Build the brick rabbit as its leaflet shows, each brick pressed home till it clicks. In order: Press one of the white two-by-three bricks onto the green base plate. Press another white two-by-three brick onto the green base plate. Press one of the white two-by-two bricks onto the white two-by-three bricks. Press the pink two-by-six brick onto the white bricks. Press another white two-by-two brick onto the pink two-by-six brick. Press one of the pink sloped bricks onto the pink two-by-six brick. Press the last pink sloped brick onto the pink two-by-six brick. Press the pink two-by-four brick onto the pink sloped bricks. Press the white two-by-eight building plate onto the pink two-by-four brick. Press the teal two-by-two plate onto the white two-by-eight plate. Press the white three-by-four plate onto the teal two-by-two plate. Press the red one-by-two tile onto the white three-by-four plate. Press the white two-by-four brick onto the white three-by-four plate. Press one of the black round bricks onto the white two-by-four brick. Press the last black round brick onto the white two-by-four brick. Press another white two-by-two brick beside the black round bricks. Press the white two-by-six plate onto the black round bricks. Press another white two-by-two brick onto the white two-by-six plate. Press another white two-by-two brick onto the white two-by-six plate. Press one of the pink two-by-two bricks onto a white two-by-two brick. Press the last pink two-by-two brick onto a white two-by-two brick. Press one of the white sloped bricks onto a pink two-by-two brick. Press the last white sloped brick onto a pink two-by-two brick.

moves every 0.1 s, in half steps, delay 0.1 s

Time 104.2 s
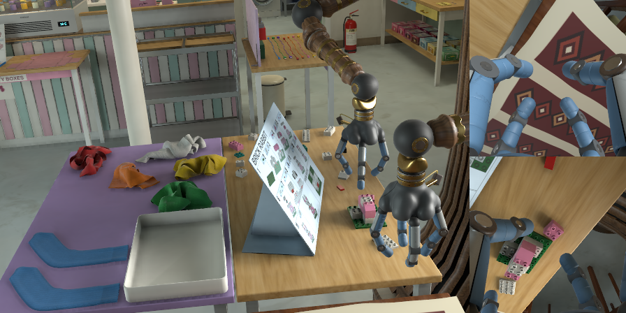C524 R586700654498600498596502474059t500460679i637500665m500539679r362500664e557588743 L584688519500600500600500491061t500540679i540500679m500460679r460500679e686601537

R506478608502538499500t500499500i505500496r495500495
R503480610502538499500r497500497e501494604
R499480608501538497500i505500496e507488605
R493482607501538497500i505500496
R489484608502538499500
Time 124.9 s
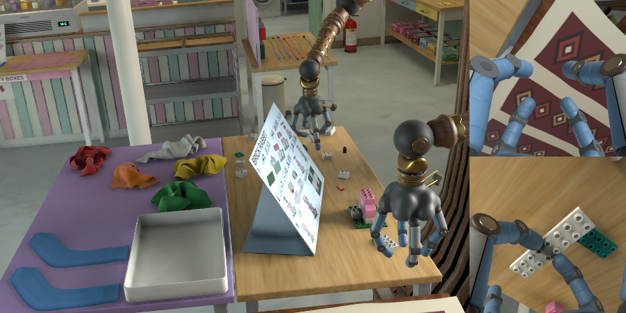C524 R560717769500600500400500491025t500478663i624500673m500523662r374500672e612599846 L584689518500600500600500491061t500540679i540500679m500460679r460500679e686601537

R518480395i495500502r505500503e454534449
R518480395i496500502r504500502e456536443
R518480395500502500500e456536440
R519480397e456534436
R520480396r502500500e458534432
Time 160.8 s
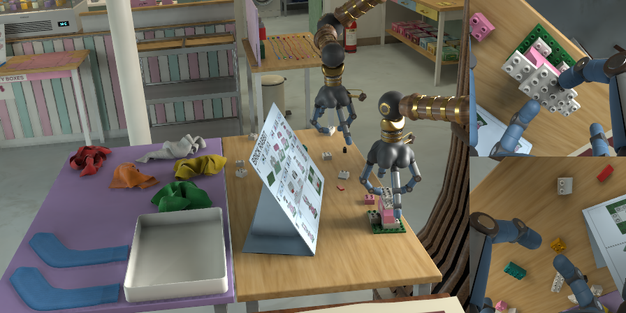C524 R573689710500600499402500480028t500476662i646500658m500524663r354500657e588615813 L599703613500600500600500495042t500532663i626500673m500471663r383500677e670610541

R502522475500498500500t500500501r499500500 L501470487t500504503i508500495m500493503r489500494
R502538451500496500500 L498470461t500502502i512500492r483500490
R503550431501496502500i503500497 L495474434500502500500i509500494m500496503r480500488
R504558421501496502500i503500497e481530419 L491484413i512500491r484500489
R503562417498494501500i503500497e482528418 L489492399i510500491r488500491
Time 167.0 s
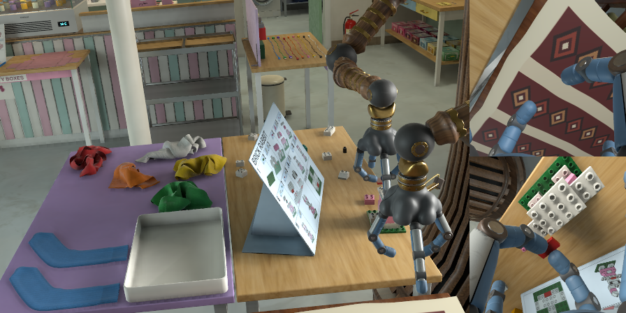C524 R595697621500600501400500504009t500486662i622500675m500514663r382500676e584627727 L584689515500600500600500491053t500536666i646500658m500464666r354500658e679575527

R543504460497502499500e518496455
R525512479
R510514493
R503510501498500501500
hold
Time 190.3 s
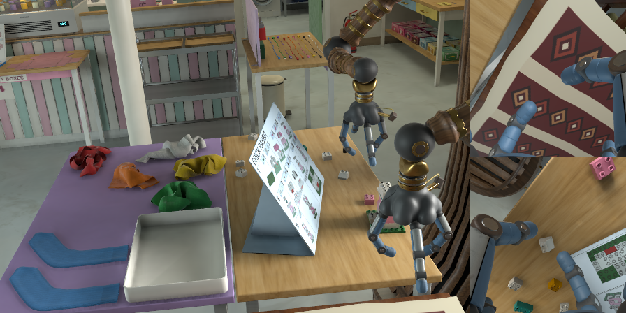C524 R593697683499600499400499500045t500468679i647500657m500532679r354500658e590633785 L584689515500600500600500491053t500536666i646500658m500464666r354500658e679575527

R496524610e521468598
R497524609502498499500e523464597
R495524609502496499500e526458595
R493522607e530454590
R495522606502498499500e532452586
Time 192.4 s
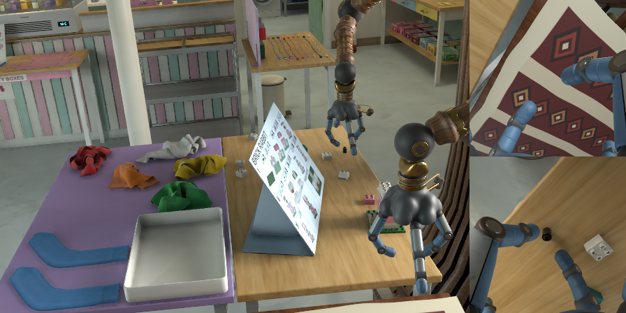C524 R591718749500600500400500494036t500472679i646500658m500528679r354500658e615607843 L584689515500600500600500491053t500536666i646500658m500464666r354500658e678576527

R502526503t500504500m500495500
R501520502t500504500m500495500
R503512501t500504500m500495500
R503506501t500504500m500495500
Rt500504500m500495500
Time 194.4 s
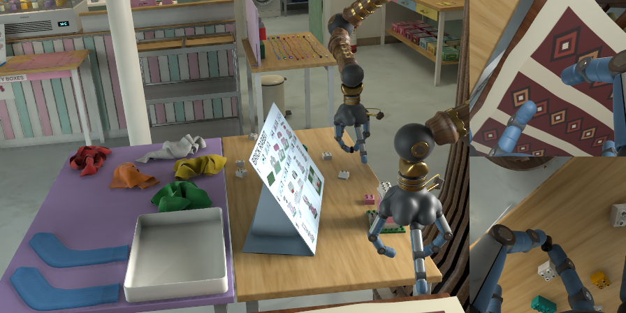C524 R592711720500600500402500482011t500484678i625500673m500514678r375500673e601618824 L584689515500600500600500491053t500536666i646500658m500464666r354500658e678576527

R509480401498488501500i495500502r505500502e456532407
R508478402498488501500e460530406
R509476401498488501500t500508496i497500501r503500501e465528403
R509476401498488501500i496500502r504500502e470524400
R508476402498488501500e472518399
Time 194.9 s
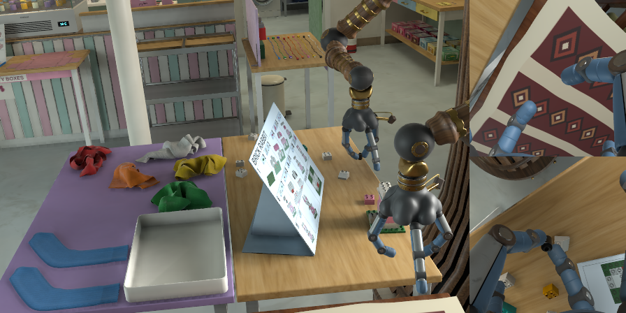C524 R594706691500600500404501471011t500484678i618500676m500514678r381500676e589627798 L584689515500600500600500491053t500536666i646500658m500464666r354500658e679576527

R508476402498488501500e474512398
R509474401498486501500e477506395
R510474402498486501500e480500396
R509474404498488501500e481496398
R508474402498488501500e483490397
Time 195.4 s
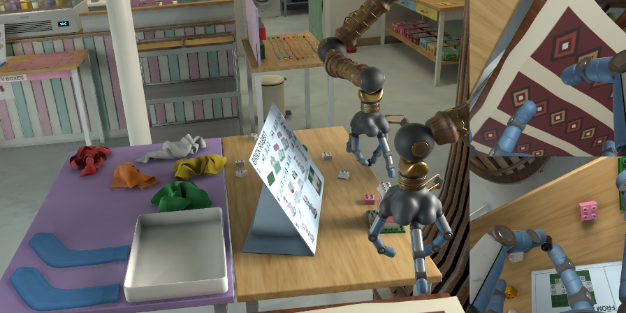C524 R596699663501600501409501459011t500484678i615500677m500514678r385500677e582630769 L584689515500600500600500491053t500536666i646500658m500464666r354500658e679575527

R508474402497488502500e484482398
R508474402497488502500e487476399
R508474402498488501500e491474398
R508474402497488499500e494470399
R506474403496488501500e498464401
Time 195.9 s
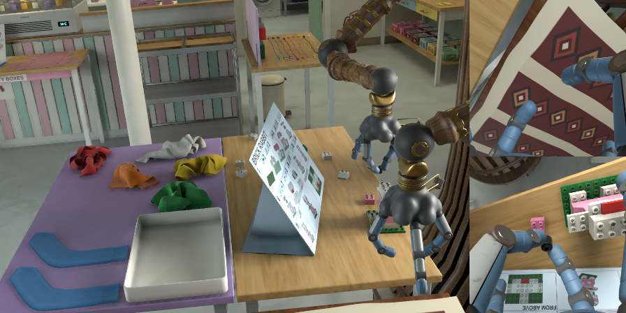C524 R598692635500600502414501449011t500484678i615500677m500514678r385500677e578625740 L584689515500600500600500491053t500536666i646500658m500464666r354500658e679575527

R505474406497488502500e504464404
R506478410498490501500m501490495e509464408
R506490425497492499500e512470423
R502500441496494501500
R500510467497496502500
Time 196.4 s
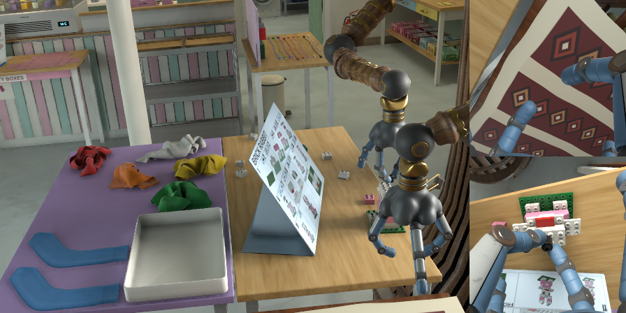C524 R600688611501600501420502441011t500484678i615500677m500514679r385500677e580615714 L584689515500600500600500491053t500536666i646500658m500464666r354500658e679575527

R498512487
R497508499
Rm500488494
hold
hold
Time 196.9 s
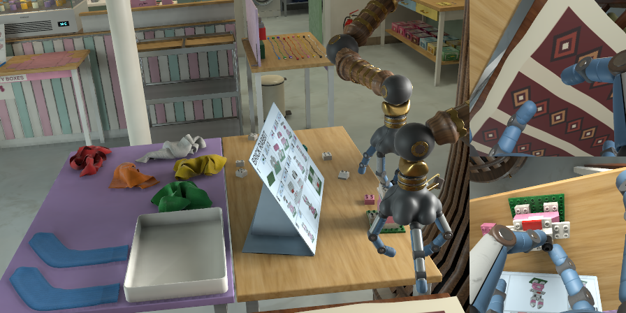C524 R599690607500600500420500440011t500484678i615500677m500514679r385500677e582615710 L584689515500600500600500491053t500536666i646500658m500464666r354500658e679575527

R501502502497500502500
R498506501496500505500
R499506503
R499504503
R499504503
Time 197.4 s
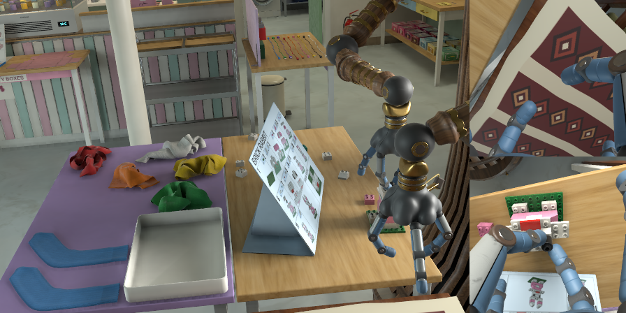C524 R599691607498600499420498440011t500484678i615500677m500514679r385500677e582615711 L584689515500600500600500491053t500536666i646500658m500464666r354500658e679575527

R499502503
R499502503
hold
R501500502
R503498501
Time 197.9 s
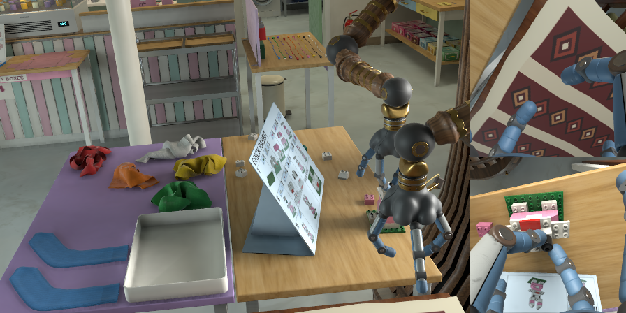C524 R598692607498600499420498440010t500484678i615500677m500514679r385500677e582616711 L584689515500600500600500491053t500536666i646500658m500464666r354500658e679575527

R504498502
R503500505
hold
R502500503
hold
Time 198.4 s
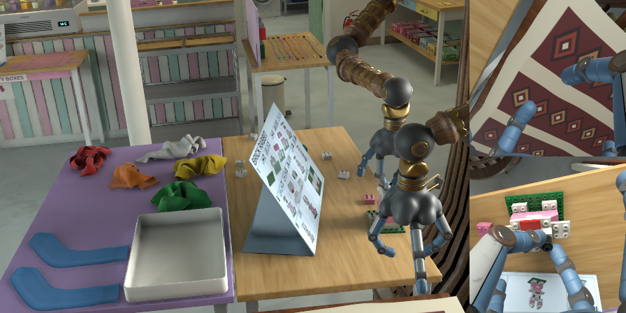C524 R598692607498600499420497440011t500484678i615500677m500514679r385500677e582616711 L584689515500600500600500491053t500536666i646500658m500464666r354500658e679575527

hold
R503504501t500512494i502500499m499482489r498500499
R503508501t500516491m499476485
R501508502i501500499m499476484r499500499
R501506502m500476484
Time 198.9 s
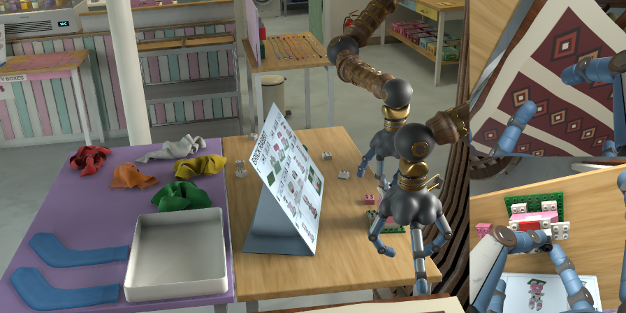C524 R598693607498600499420498440009t500485678i617500677m499514679r383500677e582616711 L584689515500600500600500491053t500536666i646500658m500464666r354500658e679575527

R501506502i499500500r501500500
R501508502
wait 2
R502502503
R502500503
R501500502
hold
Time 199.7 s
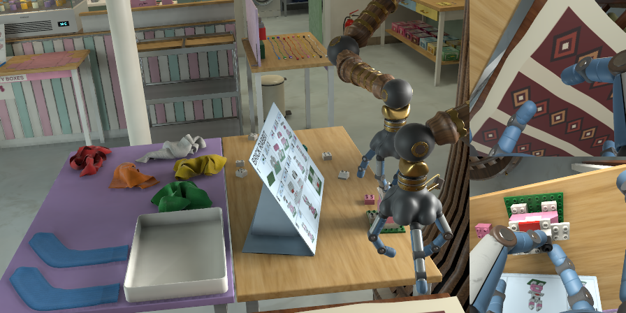C524 R599693607498600499420498440009t500485678i616500677m499514678r384500677e582616711 L584689515500600500600500491053t500536666i646500658m500464666r354500658e679575527

hold
Rt500512493m501482489
R501498502t500504498m500494497
Rt500499500m500501500
R502496503t500499500
R500484512500498500500t500498500m500501500
R496472524500496500500t500498499m500501499e484490515
R489468553500494500500t500494499i506500497m500507499r494500497e472494542
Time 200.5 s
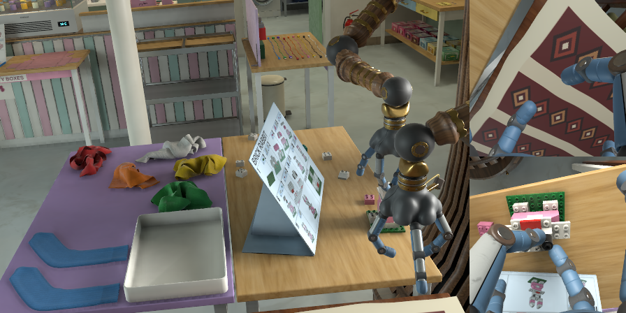C524 R598691608498600499421498439014t500482678i616500677m499516679r384500677e582616712 L584689515500600500600500491053t500536666i646500658m500464666r354500658e679575527

R480472582500492500500t500489501i518500491m500513500r482500491e468502571
R476480599500488500500t500487501i520500488m500515501r480500488e470508589
R475488607502486499500i518500488r481500488e473508594
R475496607502486499500i513500490r487500490e480506597
R475500607502488499500i510500493r491500493e484502596
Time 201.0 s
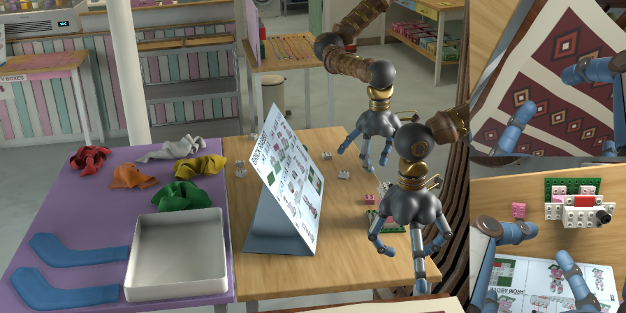C524 R592686632498600497428497431043t500468679i637500664m499531679r361500664e574617733 L584689515500600500600500491053t500536666i646500658m500464666r354500658e679575527

R475502607503486498500i506500495m501501500r496500496e487500597
R472504607503484498500r495500496e490496598
R472506607503484501500e492490598
R470506608503484501500i501500499r496500496e497484598
R469508606503484498500e500480598
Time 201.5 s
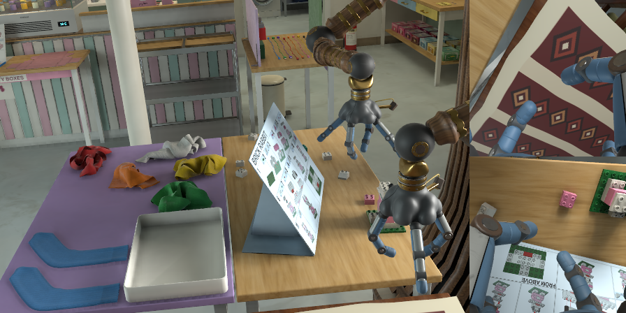C524 R585687661498600497438497421045t500467679i645500658m500532679r355500659e571617763 L584689515500600500600500491053t500536666i646500658m500464666r354500658e679575527

R468508605503482498500r499500499e501476597
R465510604503480501500e505470595
R462512603503480501500e508466593
R460514603502480499500e510462589
R457514599502478499500
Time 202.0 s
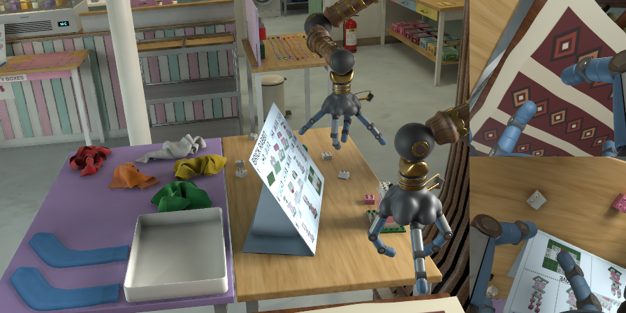C524 R575690690499600498454498411045t500467679i645500658m500532679r354500657e573610792 L584689515500600500600500491053t500536666i646500658m500464666r354500658e679575527

R452516596502476499500
R446520593502476499500
R439522585502474499500
R432524578501472502500e502456539
R421528566501472502500
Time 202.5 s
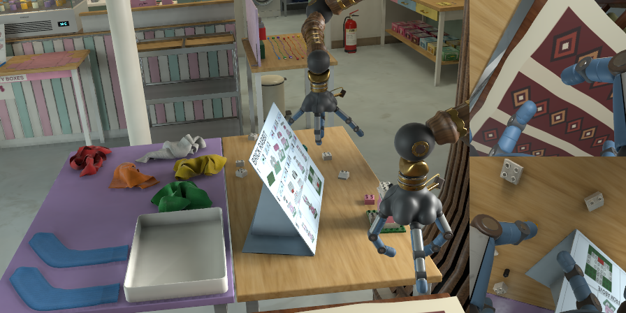C524 R559696715500600499477499403045t500467679i645500658m500532679r354500657e577599814 L584689515500600500600500491053t500536666i646500658m500464666r354500658e679576527

R412530552500470500500
R409530536500470500500
R403530520501470502500
R400528501501470502500e463492448
R400526486501472502500e459494434
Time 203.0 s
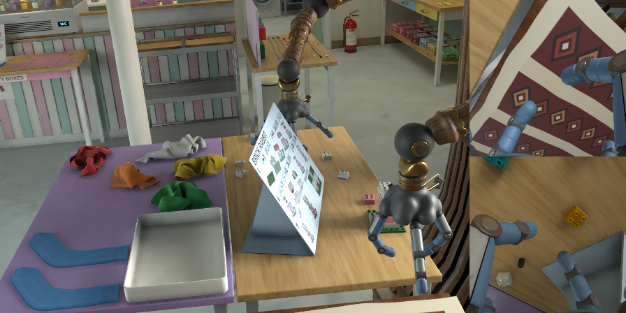C524 R534705725501600499506499400045t500467679i645500658m500532679r354500657e574592814 L584689515500600500600500491053t500536666i646500658m500464666r354500658e679576527

R404524474499474503500e462504424
R412524467499476503500e466512419
R429522468499480503500e474516424
R445522471499484503500e481516434
R468520480
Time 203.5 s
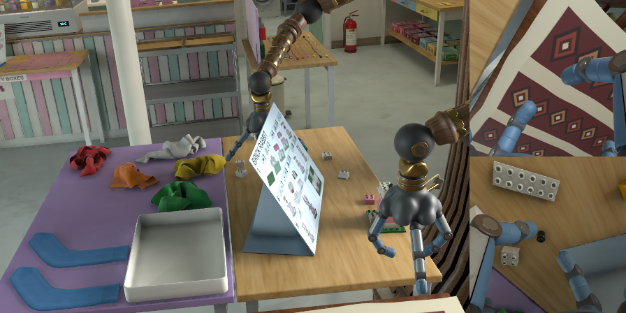C524 R509712718502600500529499404045t500467679i645500658m500532679r354500657e565593795 L584689515500600500600500491053t500536666i646500658m500464666r354500658e679576527

R487516492499496503500
R499506498
hold
hold
hold
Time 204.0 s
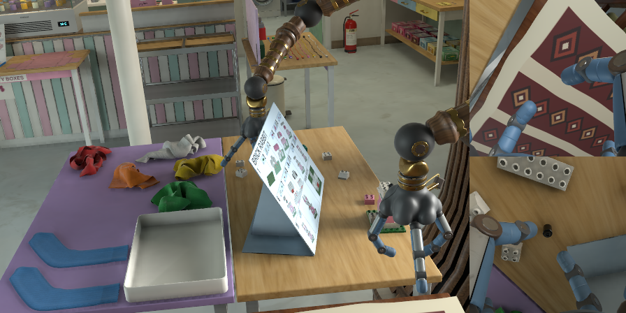C524 R506714715501600499532499405045t500467679i645500658m500532679r354500657e563595789 L584689515500600500600500491053t500536666i646500658m500464666r354500658e679576527

R500512500501500502500t500502500m500497500
R498526501t500505500m500494500
R501532502
R501530502t500505500m500494499
R502522503t500505500m500494499
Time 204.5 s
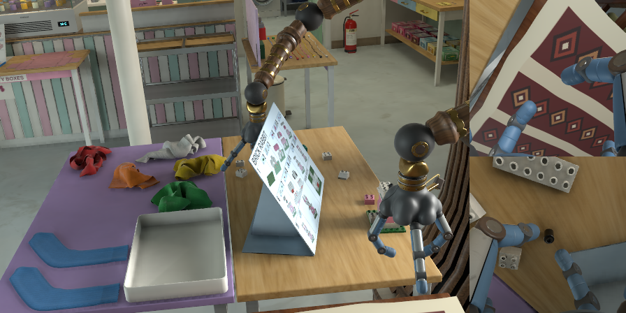C524 R505720715500600500532500405036t500472679i645500658m500527679r354500657e564598786 L584689515500600500600500491053t500536666i646500658m500464666r354500658e679576527

R504514502t500505500m500495500
Rt500505500m500495500
R503500501t500505500m500495500
Rt500505500m500495500
Rt500505500m500495500
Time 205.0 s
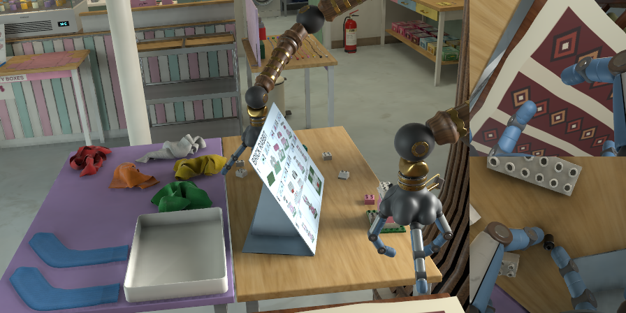C524 R506723715500600500532500405020t500480679i645500658m500520679r354500657e565601785 L584689515500600500600500491053t500536666i646500658m500464666r354500658e679576527

Rt500505500m500495500
Rt500505500m500494500
Rt500501499m500498499
Rt500503497i499500502m500494496r502500502
Rt500506495i494500505m500490493r507500506
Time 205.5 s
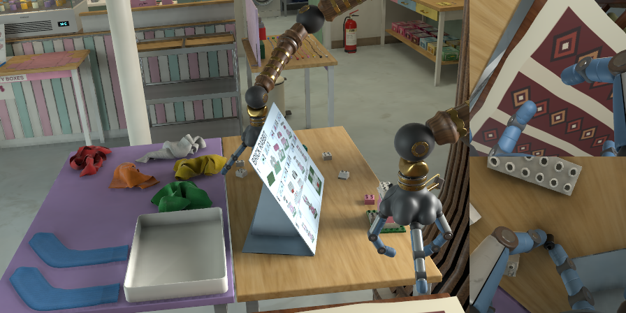C524 R505723715500600500532500405012t500484680i645500658m500516680r354500657e565601785 L584689515500600500600500491053t500536666i646500658m500464666r354500658e679576527

Rt500508496i493500506m500488493r507500506
R504496502i489500509r508500506
R508482505501502502500i493500505m500490494r508500506
R518466510i495500503r508500506e496478519
R544454519500500500500r508500505e501470545
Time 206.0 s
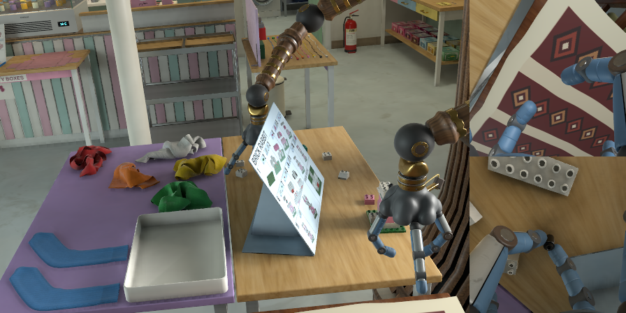C524 R506721716499600501531501405010t500485678i631500670m500514678r365500666e565600786 L584689515500600500600500491053t500536666i646500658m500464666r354500658e679576527

R568448527i501500499r508500505e509468566
R585452531r508500505e516470573
R593454533499498498500i504500497r508500505e519472569
R598460529r508500504
R598464526501498497500
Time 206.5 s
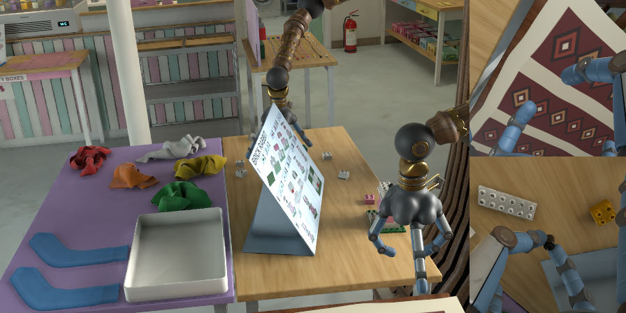C524 R527708723498600500532501405010t500485678i624500674m501515678r377500674e568591805 L584689515500600500600500491053t500536666i646500658m500464666r354500658e679576527

R601466523501498497500m499490495r504500502
R602464517501496497500r504500502e520482542
R603464507e515484531
R603466500501496497500e511490521
R602468488501494497500e505498508
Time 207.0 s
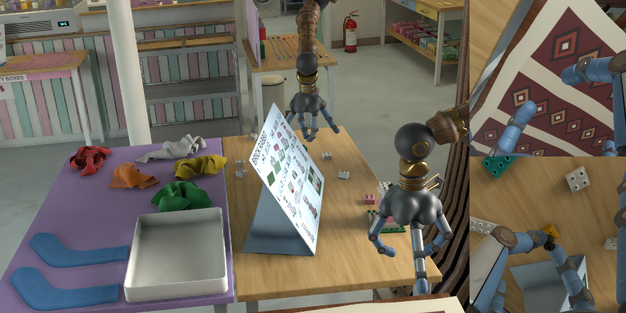C524 R555698726499600500534500406010t500485678i623500675m500515678r384500677e575586819 L584689515500600500600500491053t500536666i646500658m500464666r354500658e679575527

R600466478502494499500e497504495
R596468461502494499500e487514477
R589472449501492497500e478518459
R577476435501492497500e471524440
R570478424499490498500e466528422
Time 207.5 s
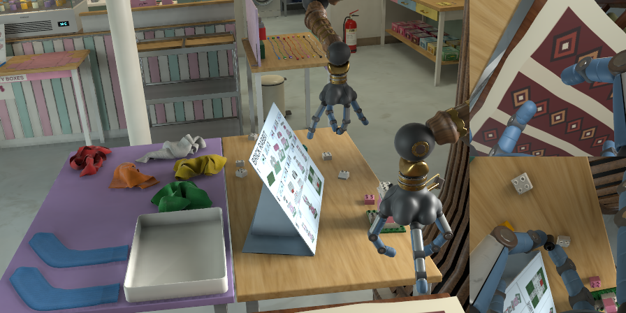C524 R580689716499600501540501408010t500485678i623500675m500515678r384500677e574588817 L584689515500600500600500491053t500536666i646500658m500464666r354500658e679576527

R559484414500490500500
R547490407500488500500
R535494400499488498500
R527496399499488498500
R522498398500488500500
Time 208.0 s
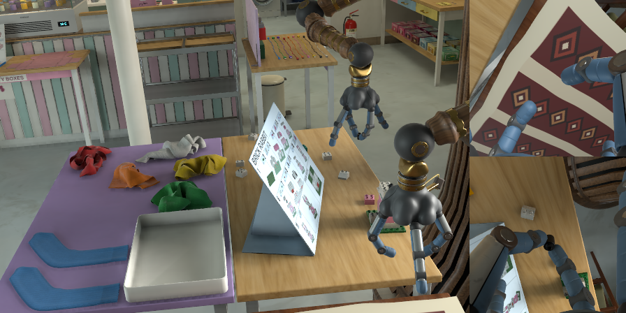C524 R593686690500600501550501413010t500485678i623500675m500515678r384500677e565597791 L584689515500600500600500491053t500536666i646500658m500464666r354500658e679576527

R517498398498488501500e482512385
R512498397498488501500e487504389
R510498395498488501500e494504392
R510498395497486499500e500504395
R509498396497486499500e504500397
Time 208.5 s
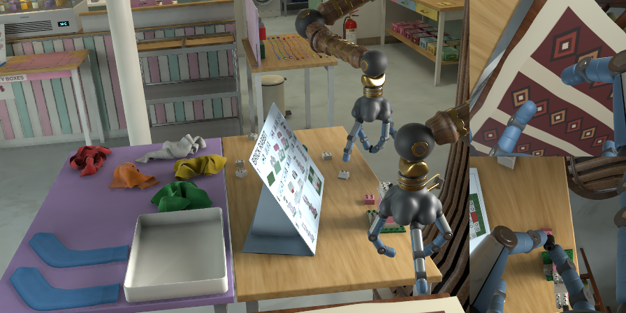C524 R597686660500600501560501420010t500485678i623500675m500515678r384500677e561600759 L584689515500600500600500491053t500536666i646500658m500464666r354500658e679575527

R506498396498488501500e509496396
R507500397497488502500e514496398
R505502399497488502500e519494404
R504504404497490499500e524494408
R504508421498490501500
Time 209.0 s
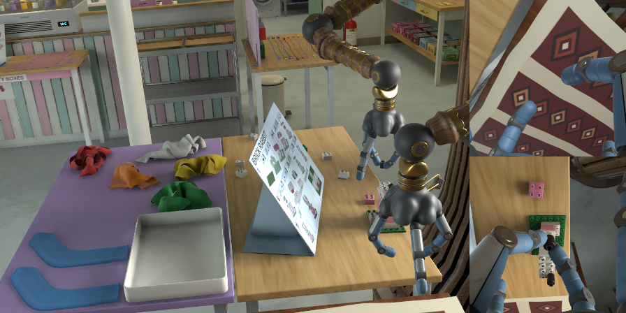C524 R598687631500600502569501427010t500485678i623500675m500515678r384500677e564599730 L584689515500600500600500491053t500536666i646500658m500464666r354500658e679575527

R502514441497492502500
R501516466
R500514486
R499508498
hold
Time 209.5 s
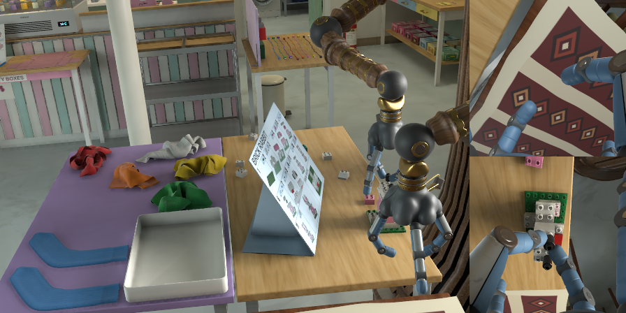C524 R599690619500600501572501431010t500485678i623500675m500515678r384500677e569600716 L584689515500600500600500491053t500536666i646500658m500464666r354500658e679575527

hold
R501498502
R501498502500498500500
R503498505501498502500
R504498507502500503500
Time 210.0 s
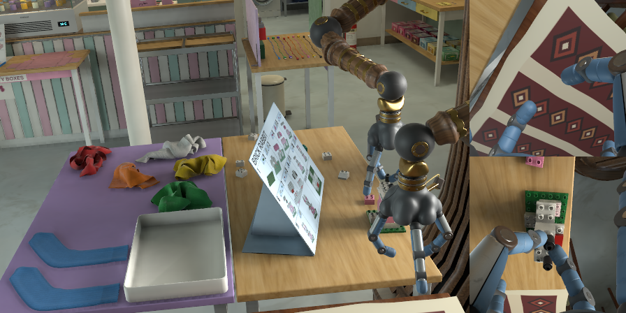C524 R599691619499600501573501431010t500485678i623500675m500515678r384500677e569600717 L584689515500600500600500491053t500536666i646500658m500464666r354500658e679575527

R503502505502500503500
R501504502
hold
R503502501
R502502499t500507496m501490495
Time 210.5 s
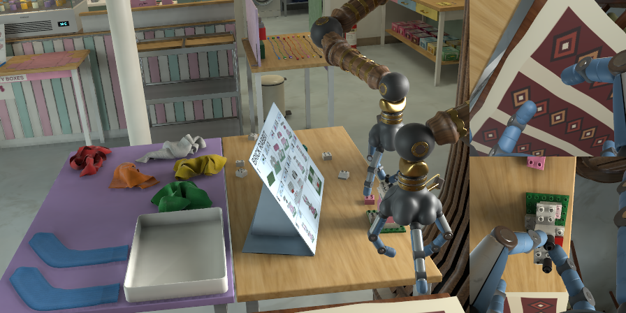C524 R599692619498600502573503431010t500485678i623500675m500515678r384500677e569600716 L584689515500600500600500491053t500536666i646500658m500464666r354500658e679575527

hold
R504500502
R503498505
R501498504
R498498504m499489494
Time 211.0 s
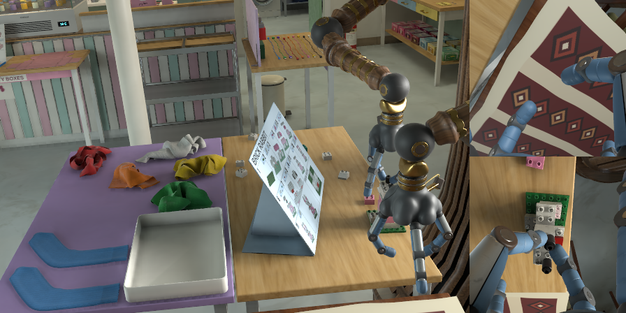C524 R599692619498600502573503431010t500485678i623500675m501515679r384500677e570600715 L584689515500600500600500491053t500536666i646500658m500464666r354500658e679575527

R499500503
hold
R504500502
hold
hold
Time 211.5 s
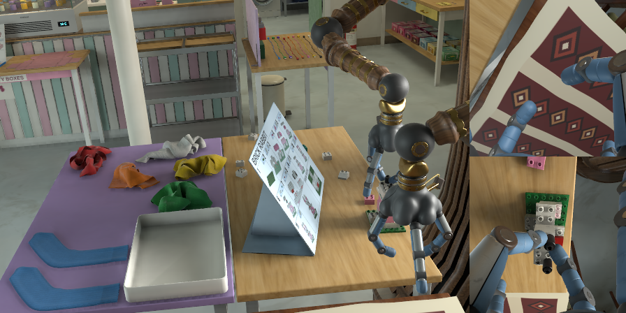C524 R599692619498600502572503431010t500485678i623500675m501515679r384500677e570600716 L584689515500600500600500491053t500536666i646500658m500464666r354500658e679575527

hold
R501504502t500511494i507500495m499483490r498500499
R501508502t500515491m499477486r499500499
R501510502i507500496m499477485
R502510503t500516490m499478486r501500500
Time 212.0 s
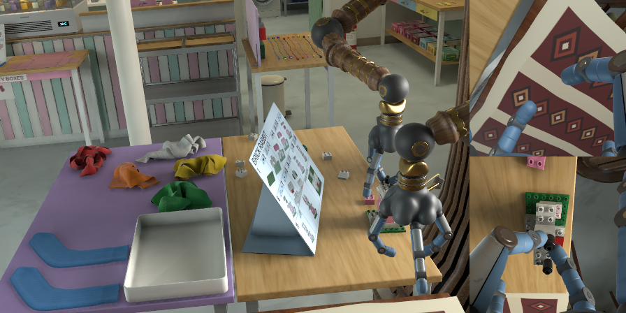C524 R599693619498600502573503431009t500486678i623500675m501514678r383500677e570600715 L584689515500600500600500491053t500536666i646500658m500464666r354500658e679575527

R502510503
R502512503i503500498
hold
Rt500515491m499477486
R502508503
R502504503
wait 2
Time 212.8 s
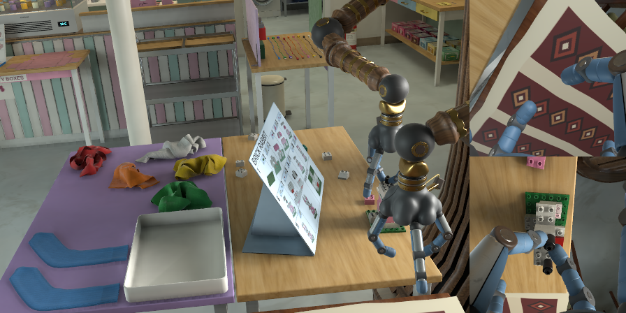C524 R599693619498600502573503431008t500486678i627500673m501514678r384500677e570601715 L584689515500600500600500491053t500536666i646500658m500464666r354500658e679575527

R501502502t500508496i501500499m499488494e500494493
R501498502500498500500t500499500i501500500m500499500
Ri501500500m500501500
R501496502t500499499m500501499
R501482502497500499500t500499499m500502499
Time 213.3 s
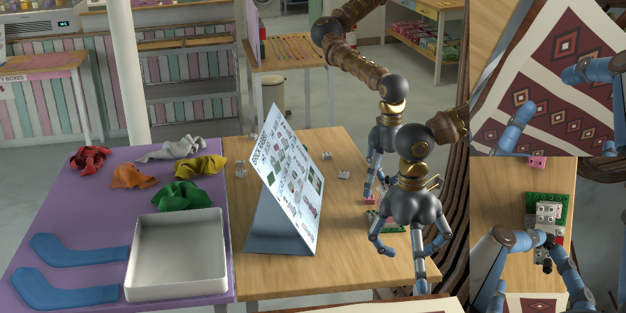C524 R599693619498600502573503432012t500483679i627500672m501515678r384500677e569600715 L584689515500600500600500491053t500536666i646500658m500464666r354500658e679575527

R501466502495500496500t500498499m500502499
R502466503m500502500
R502478503t500499501i509500494m499503501r488500494
R501490502t500499501i512500492r483500491
Rt500499501i515500488m499502501r483500490
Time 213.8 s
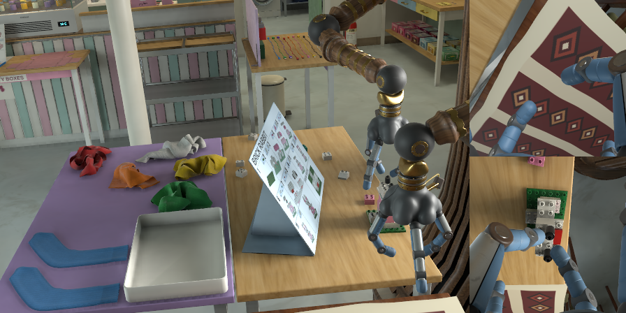C524 R599686619500600500573500432017t500481678i630500670m501518678r378500674e568598717 L584689515500600500600500491053t500536666i646500658m500464666r354500658e679575527

Ri510500492m499502501r484500489
Ri509500492r487500490
R503498505t500502500i509500492m500498500r489500491
R504496507500502500500t500504500m500496500
R504496507t500505500m500495500
